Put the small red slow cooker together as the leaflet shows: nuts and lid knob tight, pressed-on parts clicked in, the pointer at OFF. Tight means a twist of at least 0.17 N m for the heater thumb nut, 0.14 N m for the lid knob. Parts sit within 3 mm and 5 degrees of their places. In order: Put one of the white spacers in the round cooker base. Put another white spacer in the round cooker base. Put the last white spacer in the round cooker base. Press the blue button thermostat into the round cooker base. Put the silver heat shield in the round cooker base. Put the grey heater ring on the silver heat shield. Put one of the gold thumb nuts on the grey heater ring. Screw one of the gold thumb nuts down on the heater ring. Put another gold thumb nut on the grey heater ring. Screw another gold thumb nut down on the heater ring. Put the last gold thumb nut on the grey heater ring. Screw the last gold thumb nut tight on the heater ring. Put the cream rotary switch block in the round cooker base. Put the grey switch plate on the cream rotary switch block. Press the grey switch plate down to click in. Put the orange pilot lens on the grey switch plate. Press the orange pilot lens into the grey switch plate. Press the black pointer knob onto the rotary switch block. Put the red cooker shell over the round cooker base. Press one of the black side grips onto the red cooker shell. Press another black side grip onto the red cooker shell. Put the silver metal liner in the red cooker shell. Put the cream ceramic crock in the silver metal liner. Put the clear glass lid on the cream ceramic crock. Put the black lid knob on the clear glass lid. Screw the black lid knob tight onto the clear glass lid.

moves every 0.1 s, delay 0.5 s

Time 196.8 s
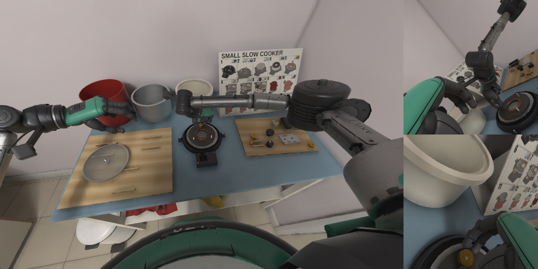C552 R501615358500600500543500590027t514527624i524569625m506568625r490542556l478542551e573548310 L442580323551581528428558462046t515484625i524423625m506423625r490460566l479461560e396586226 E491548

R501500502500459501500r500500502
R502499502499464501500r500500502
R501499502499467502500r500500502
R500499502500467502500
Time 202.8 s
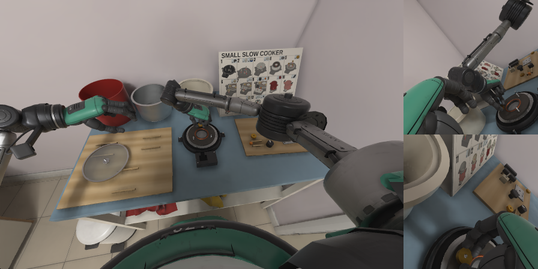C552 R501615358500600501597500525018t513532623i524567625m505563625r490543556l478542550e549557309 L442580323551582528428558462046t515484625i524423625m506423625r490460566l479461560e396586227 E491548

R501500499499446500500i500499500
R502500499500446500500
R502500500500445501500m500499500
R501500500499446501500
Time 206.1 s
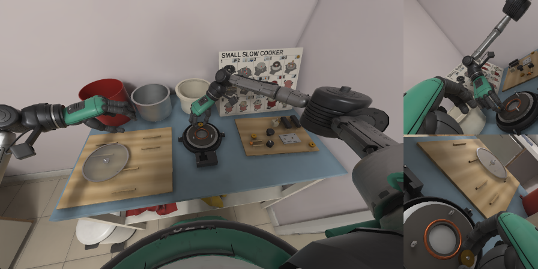C552 R502615359500600500407500463018t515530624i524562625m506564625r490541565l478539558e575552308 L442580323551582528428558462046t515484625i524423625m506423625r490460566l479461560e396586226 E491548

Rl500500498
Rr500501497l500501498
hold
hold
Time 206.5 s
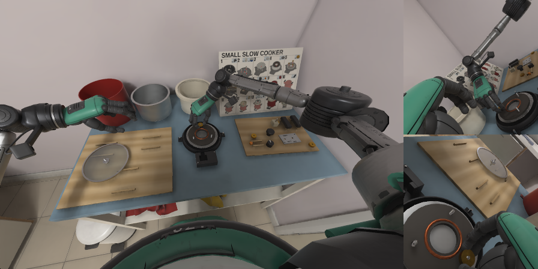C552 R502615359500600500407500462017t514531624i523562625m506564625r490540561l479540555e575552309 L442580323551582528428558462046t515484625i524423625m506423625r490460566l479461560e396586227 E491548

Rr500501498l500501499
hold
hold
Rr500502499
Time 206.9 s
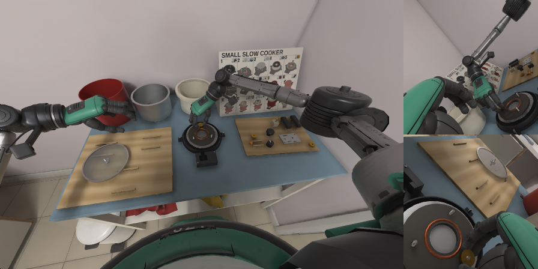C552 R502615359500600500407500462017t515531624i524562625m506563625r490541558l478541552e575552308 L442580323551582528428558462046t515484625i524423625m506423625r490460566l479461560e396586226 E491548

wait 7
R500500500500507500500
R500500500500513500500
R500500500500515500500
R500500500500514500500
R500500500500509500500t502520493i498491497m500489496
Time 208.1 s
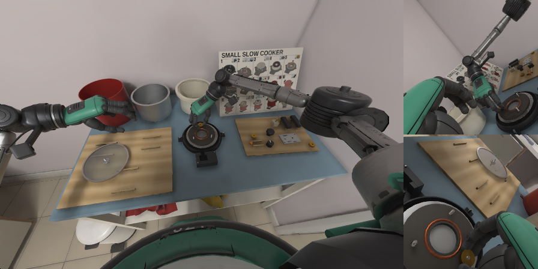C552 R502615359500600500407500462017t515531624i524562625m506563625r490543556l478542551e575552308 L442580323551582528428558462046t515484625i524423625m506423625r490460566l479461560e396586226 E491548

Rt503522492i498490497m500488495
Rt504525490i498489496m500486494
Rt504526490i497488496
R500500501501501500500
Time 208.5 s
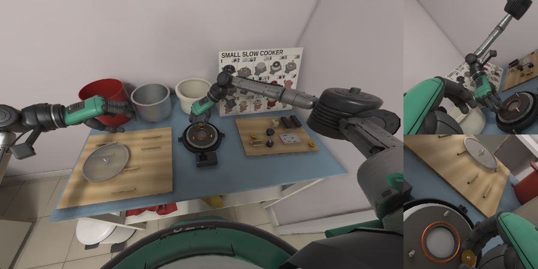C552 R502615359500600500402500482016t514531624i524562625m505564625r490543556l478542551e580552307 L442580323551582528428558462046t515484625i524423625m506423625r490460566l479461560e396586227 E491548

R500500501501504500500
R500500500500507500500
R500500500500509500500
R500500501500509500500
R500500501500506500500
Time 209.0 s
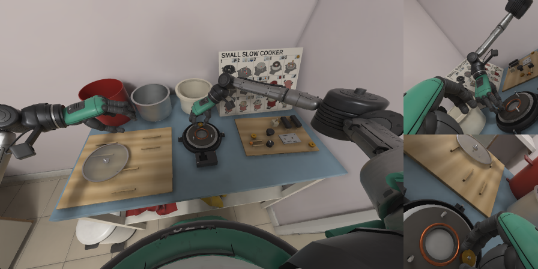C552 R502615358500600500401500485016t514532624i524561625m506564625r490543556l478542551e581552306 L442580323551582528428558462046t515484625i524423625m506423625r490460566l479461560e396586227 E491548

Rt507526490
hold
hold
R500500500500504500500
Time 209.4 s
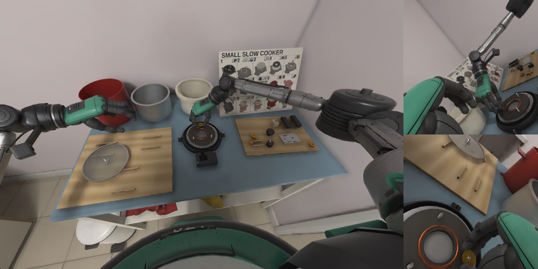C552 R502615358500600500400500496016t512532624i523561625m506564625r490543556l478542551e584551305 L442580323551582528428558462046t515484625i524423625m506423625r490460566l479461560e396586227 E491548

R500500500500508500500
R500500500500510500500
R500500500500509500500e505494499
R500500500500506500500t509526489m500485493
hold
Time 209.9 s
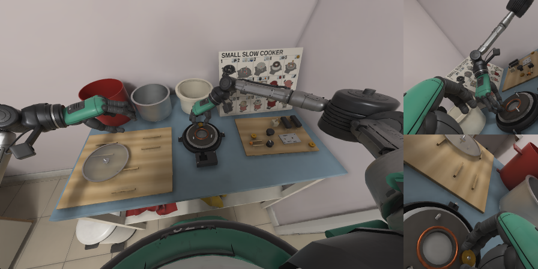C552 R502615358500600500400500499016t512532624i523561625m506563625r490543556l478542551e585551305 L442580323551582528428558462046t515484625i524423625m506423625r490460566l479461560e396586227 E491548

hold
hold
R500500500500505500500
R500500500500509500500t510527489
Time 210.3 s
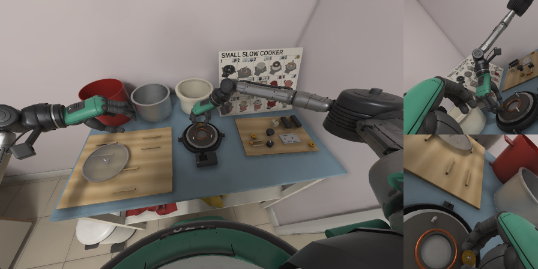C552 R502615358500600500401500511016t511532624i523561625m506564625r490543556l478542551e587550304 L442580323551582528428558462046t515484625i524423625m506423625r490460566l479461560e396586227 E491548

R500500500500507500500
hold
hold
R500500500500505500500t511527489m498485493
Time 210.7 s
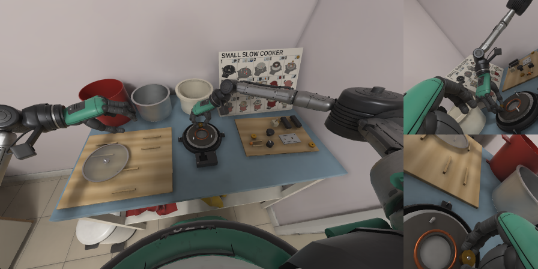C552 R502615358500600500401500515016t512531623i523561625m507564625r490543556l478542551e587550304 L442580323551582528428558461046t515484625i524423625m506423625r490460566l479461560e396586226 E491548

R500500499500509500500
R500499499500507499500
hold
R500500500500501500500
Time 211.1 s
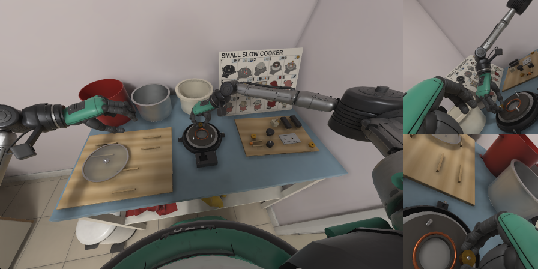C552 R502615359499600500402499521016t512531623i523561625m507563625r490543556l478542551e588549304 L442580323551582528428558462046t515484625i524423625m506423625r490460566l479461560e396586226 E491548

hold
R500499500501501500500
R500500500500505500500
R500500500500509500500
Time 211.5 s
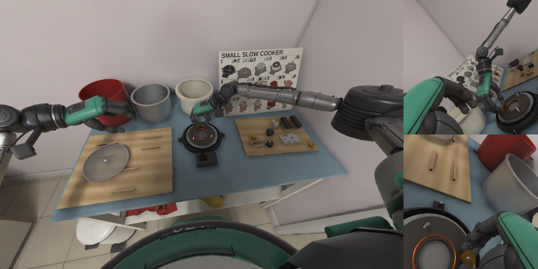C552 R502615358500600500404500529016t514531624i523561625m506563625r490543556l478542551e589548304 L442580323551582528428558461046t515484625i524423625m506423625r490460566l479461560e396586226 E491548

R500499500500507500500
hold
hold
R500500499500506500500
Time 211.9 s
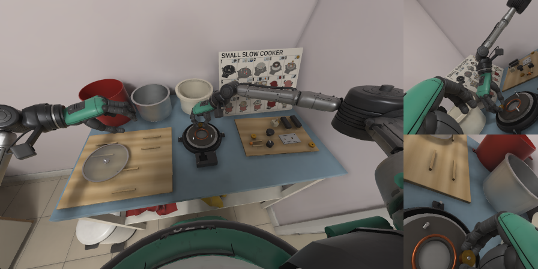C552 R502615358500600500405500532016t514531624i523561625m506563625r490543556l478542551e589548303 L442580323551582528428558462046t515484625i524423625m506423625r490460566l479461560e396586226 E491548

R500500499500510500500
R500500500500507500500
hold
hold
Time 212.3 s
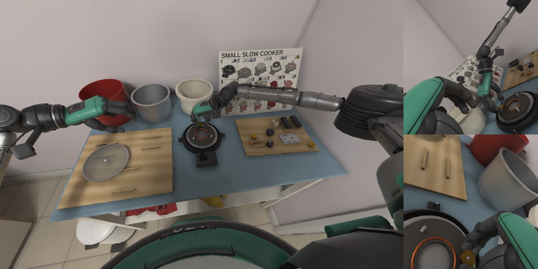C552 R502615358500600500407500537016t514531624i523561625m506563625r490543556l478542551e590547303 L442580323551582528428558461046t515484625i524423625m506423625r490460566l479461560e396586226 E491548

R500499500500506499500
R500499499500510499500e501494501
R500500500501507500500
hold
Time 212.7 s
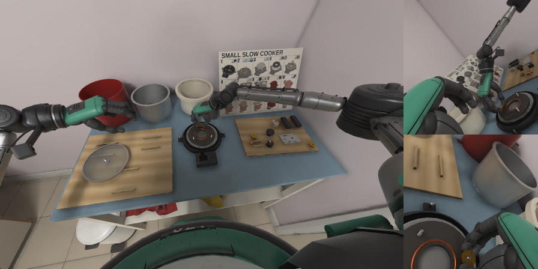C552 R502615358499600500411499545016t514531624i523561625m506563625r490543556l478542551e591547303 L442580323551582528428558462046t515484625i524423625m506423625r490460566l479461560e396586226 E491548

R501500500500501500500
Rt503525490
Rt501518493i499492497m500488495
Rt495499500i500501500m500497499
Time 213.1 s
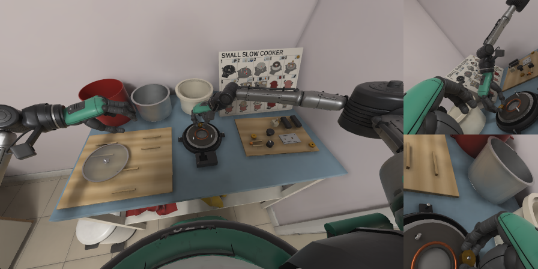C552 R501615358500600501415500552015t516531624i523561625m506563625r490543556l478542551e591545303 L442580323551582528428558461046t515484625i524423625m506423625r490460566l479461560e396586226 E491548

Rt496486504i501505501m500507502
R502499499t496486504i501505501m500508502
Rt497486504i501504501m500507502
Rt497489503i500504501m500504501
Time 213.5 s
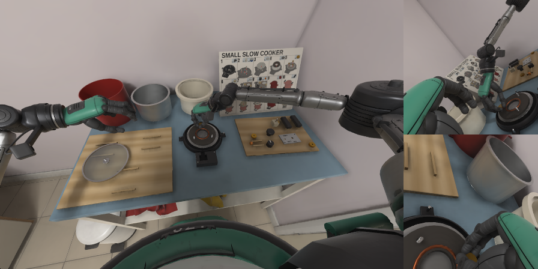C552 R501615358500600500415500553000t524547619i522556623m506557622r490543556l478542551e591545303 L442580323551582528428558461046t515484625i524423625m506423625r490460566l479461560e396586226 E491548

Rt497489502i500507501m500506501r500499501l500499501
Rt494487501i500509500m500506500r500499502l500500503
Rt493488501r500498506l500499504
Rt493490501r500499504l501498506
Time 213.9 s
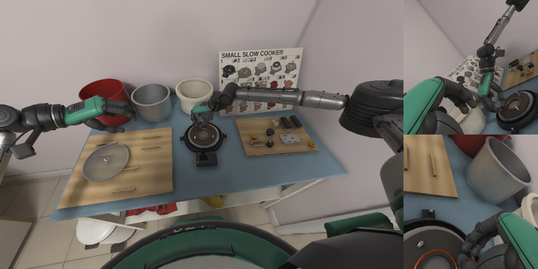C552 R501615358500600500415500553013t523536622i523561624m506565624r490543556l478542551e591545303 L442580323551581528428558462046t515484625i524423625m506423625r490460566l479461560e396586227 E491548

Rt494494500r500498506
R500500500t496497500r500499505l500500502
Rr500499503l500500502
Rt499501500i500501500r500500502
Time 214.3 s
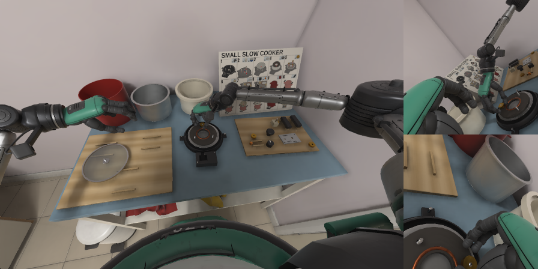C552 R502615358500600500415500553034t517521624i523570625m506571625r490542558l478541554e591545303 L442580323551582528428558461046t515484625i524423625m506423625r490460566l479461560e396586226 E491548

R501497500t500502500
R503488500t501503500
R509480499t503504500
R526483497500498500500
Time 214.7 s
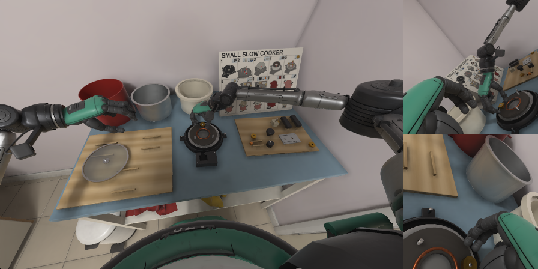C552 R502615358500600500415500553041t512516624i523571625m506572625r490540565l478540558e591545303 L442580323551582528428558462046t515484625i524423625m506423625r490460566l479461560e396586226 E491548

R543489495500496500500
R552494493500496500500t501501500
R553495493499496500500e532493472
R553495493499496500500e529493471
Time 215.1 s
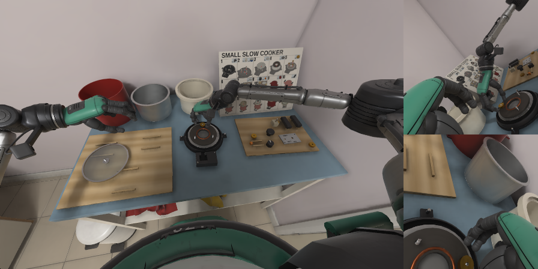C552 R503611358500600501415500553038t513519624i523572625m506572625r490540566l478540559e594543302 L442580323551582528428558461046t515484625i524423625m506423625r490460566l479461560e396586226 E491548

R552494494499496500500e526493471
R553495494499496500500
R553494494499495500500
R551495494499496500500
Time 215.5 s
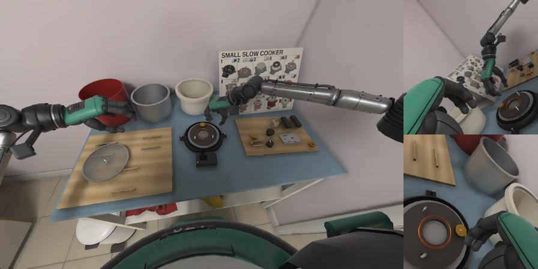C552 R524607355500600501412499548036t515521624i523572625m506572625r490540566l478540559e607541292 L442580323551582528428558462046t515484625i524423625m506423625r490460566l479461560e396586226 E491548

R547495494500496500500
R537496496500497500500
R525497497499498500500
R512499499
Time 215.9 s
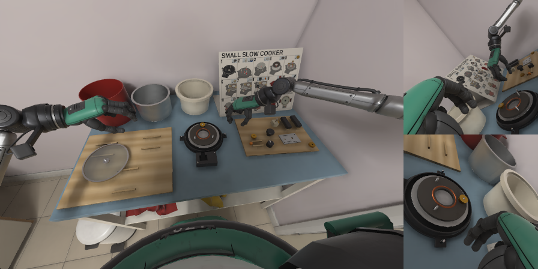C552 R547605352499600501410499543036t515521624i523572625m506572625r490540566l478540559e618539279 L442580323551581528428558462046t515484625i524423625m506423625r490460566l479461560e396586226 E491548

hold
R500500500
hold
R500501499t500502500i500499500m501498500
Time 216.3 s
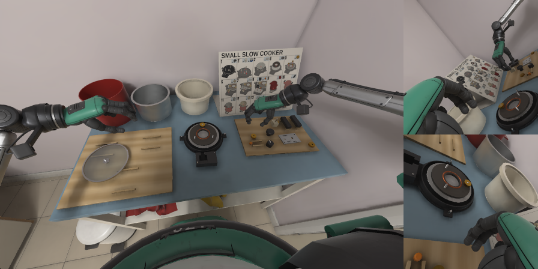C552 R563603350499600501408499539036t515521624i523572625m506572625r490540566l478540559e622537271 L442580323551582528428558462046t515484625i524423625m506423625r490460566l479461560e396586227 E491548

R500511496t500504500i500500501m501499500
R501523493t501513498i500495500m500495499r500500498l501500498
R501531493t501500500i500501500m500500501r499500500l501499500
R500533494t500497501i500499500r500500501
R500529496
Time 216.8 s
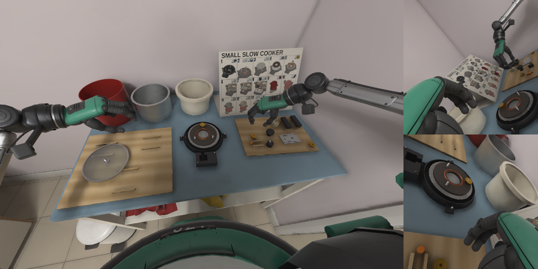C552 R564603350499600500408499538036t515521624i523572625m506572625r490540566l478540559e622537270 L442580323551582528428558462046t515484625i524423625m506423625r490460566l479461560e396586226 E491548

R500521498
R499510500
R500503500m500500499
hold
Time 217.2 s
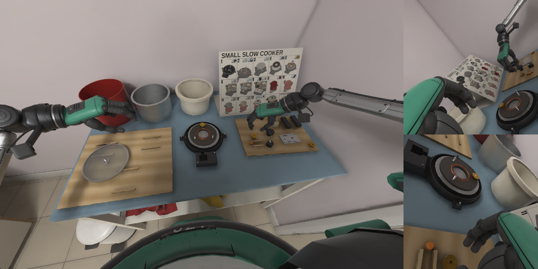C552 R564613348499600500408499538028t516527624i523571625m506569625r490540565l479539559e622540271 L442580323551582528428558462046t515484625i524423625m506423625r490460566l479461560e396586226 E491548

hold
Rt500505499i500497500m500497500
Rt500507499i500495500m500496500
Rt500506500m500496500
